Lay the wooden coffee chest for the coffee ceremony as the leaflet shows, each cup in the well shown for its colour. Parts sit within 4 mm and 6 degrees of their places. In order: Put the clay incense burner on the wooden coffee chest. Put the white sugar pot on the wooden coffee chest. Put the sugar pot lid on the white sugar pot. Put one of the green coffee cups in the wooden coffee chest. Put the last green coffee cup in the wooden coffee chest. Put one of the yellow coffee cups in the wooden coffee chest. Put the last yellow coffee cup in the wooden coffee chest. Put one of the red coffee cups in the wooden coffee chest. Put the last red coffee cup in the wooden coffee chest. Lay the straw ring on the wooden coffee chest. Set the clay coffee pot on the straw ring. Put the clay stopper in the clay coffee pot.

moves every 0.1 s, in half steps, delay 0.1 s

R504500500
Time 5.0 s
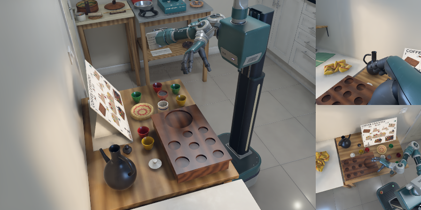C539 R536665514515570430418470452096t515488623i521606624m504606625r487607622l472604602e490671607

R504496500
R504486498e500488502
R504474498e500474502
R504462498e500464502
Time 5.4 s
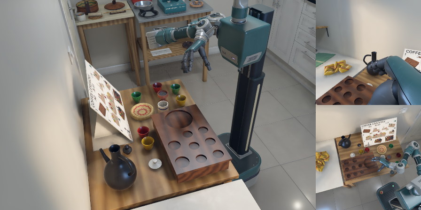C539 R536661514515570430418470452096t515488623i521606624m504606625r487607622l472604602e490668607

R504452500e500456502
R502442500e500448500
R502452498e500456502
R504460498e500460502
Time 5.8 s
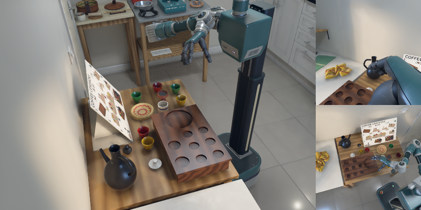C539 R536651514515570430418470452096t515488623i521606624m504606625r487607622l472604602e490658607

R504460498e500462502
R504458500e500460502
R504460500e500462504
R504460500e500462504
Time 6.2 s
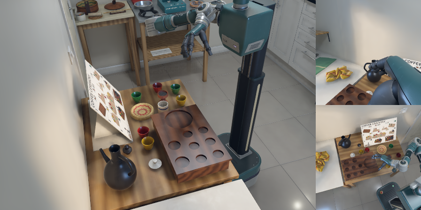C539 R536642514515570430418470452096t515488623i521606624m504606625r487607622l472604602e490649606

R502458498e500460504
R504456498e500458504
R504456500e500456504
R504454500e500456502
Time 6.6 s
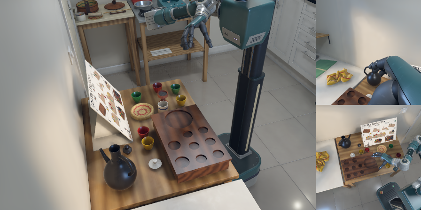C539 R536632514515570430418470452096t515488623i521606624m504606625r487607622l472604602e490640607

R504458498e500460502
R504466498e500466504
R504480498e500476508
Re500490506
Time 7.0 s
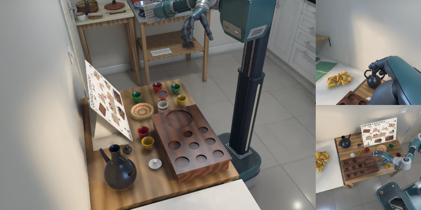C539 R536626514515570430418470452096t515488623i521606624m504606625r487607622l472604602e490632607

hold
hold
hold
hold
R504498500
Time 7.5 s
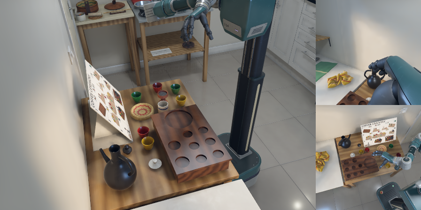C539 R536626514515570430418470452096t515488623i521606624m504606625r487607622l472604602e490632607

B500504499
B501510498
B502517497
B503524496
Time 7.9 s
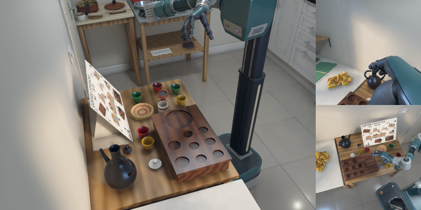C539 R537626511515570430417470452096t515488623i521606624m504606625r487607622l472604602e491632604

B504531494
B505537493
B506542492
B506547491
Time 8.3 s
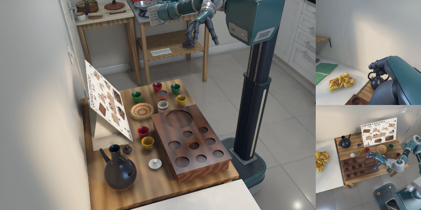C539 R541626496513570430416470454096t515488623i521606624m504606625r487607622l472604602e497632592

B507552490
B507556489
B508560489
B508563488
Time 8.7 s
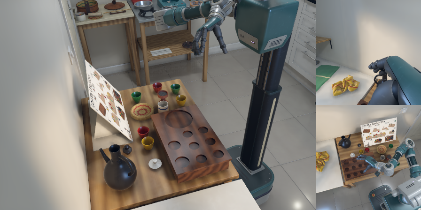C539 R545626478511570430415470457096t515488623i521606624m504606625r487607622l472604602e505632573

B508565487
B509567487
B509568487
B509568487
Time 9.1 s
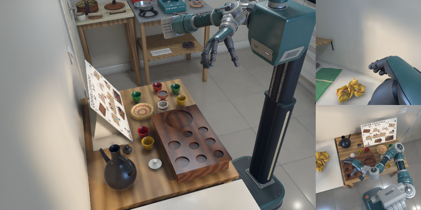C539 R551626450508570429413470460096t515488623i521606624m504606625r487607622l472604602e513632550

B509568487
B509567487
B508565487
B508562488
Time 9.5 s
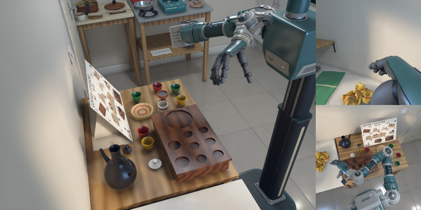C539 R555626425505570429412470464096t515488623i521606624m504606625r487607622l472604602e522632526

B508559489
B507556490
B506552490
B506547491
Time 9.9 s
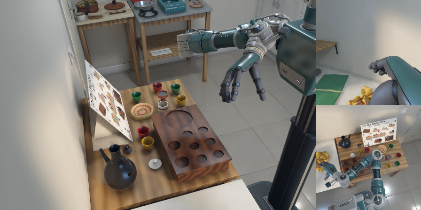C539 R558626404503570429411470467096t515488623i521606624m504606625r487607622l472604602e528632506

B506541492
B505535493
B504529494
B503523496
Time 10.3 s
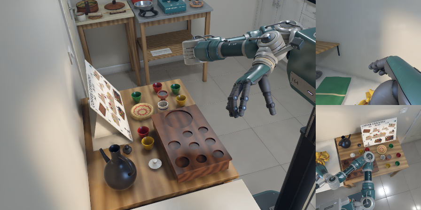C539 R559626391502570429410470468096t515488623i521606624m504606625r487607622l472604602e531632493

B502517497
B501510498
hold
hold
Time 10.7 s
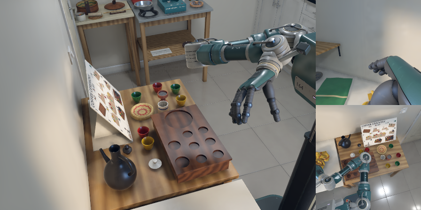C539 R560626388501570429410470469096t515488623i521606624m504606625r487607622l472604602e532632489

B500500500
hold
Ri501500500r500487501l500497502
Ri502500500m501500500r500460494l502476507
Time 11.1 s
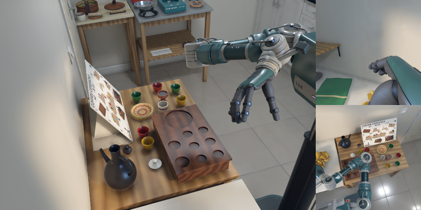C539 R559626388501570429410470469096t515488623i522605624m504606625r487600622l472603603e532632489

Rm502500500r502439468l506444494
Ri502500500m502500500r503448451l507438465
Rr502474452l505460454
Rr501494473l502489463
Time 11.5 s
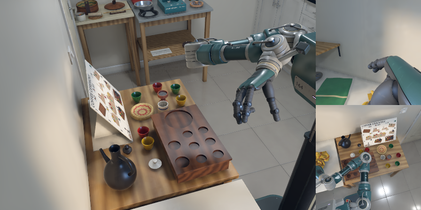C539 R559626388501570429410470469096t515488623i524605624m506606625r490540572l479537569e532632489

Rl500500487
Rt500501500i500497501m500499500r500500497l500501494
R498496500500504496500t500505501i500493501m500495500
R492488504500508490500
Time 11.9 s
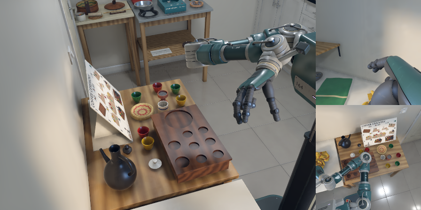C539 R559626389501570429409472471096t515491624i524600626m506604625r490540566l478539560e532632489

R482478510500514482500t500506501m500495500
R474472518500518474500m500499500
R464464534500520464500t500510502i500497501m500496501r500500499l501500499
R455456554498522456500t500501500i499500500m500498500r501500500l501500500
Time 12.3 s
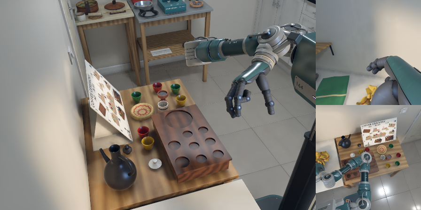C539 R553620393506569428402489481088t515496625i524598626m506601625r490540566l478539559e532630490

R445456579494518454500i500501500e507508576
R441466597490512456500t500496499e517524604
R439480609488510462500i500501500r499500500
R441496613484508470500r499500500
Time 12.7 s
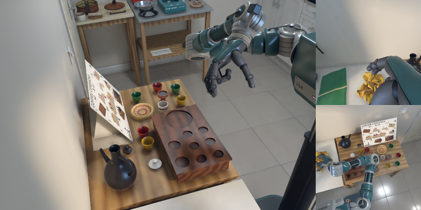C539 R539612416520558421403522492088t515496624i524599626m506599625r490540566l479539559e536634510

R443514611484506478500
R447526609486508486500
R447536607490512492500
R447544605492514496500
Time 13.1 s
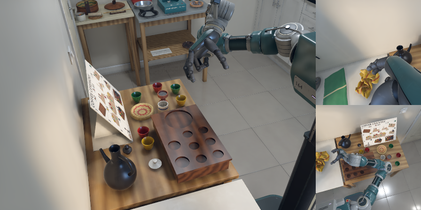C539 R527618440519547414405531496088t515495624i523599626m506599625r490540566l479539560e551646537

R447552601496516500500
R447556597502518502500
R445560591506520502500
R445564589508522502500
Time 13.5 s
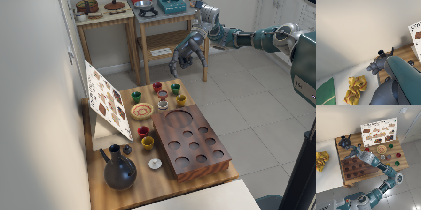C539 R516629459509548413405530507088t515495624i523599626m506599625r490540566l479539560e572648555

R447570587510522502500e574498543
R449572587512522502500
R453574587512522502500
R457576588512524502500
